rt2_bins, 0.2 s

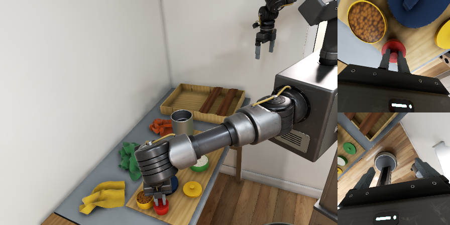R 481 -312 425, 0 0 -100, 0 -100 0, 110. L 367 538 61, 1 1 -100, -56 -83 -1, 20. Base. Camera -265 858 961, 70 -47 -54, -62 -78 -12

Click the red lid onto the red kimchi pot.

0 128 128 128 128 128 128 0 128 128 135 128 128 126 173 128 128 128
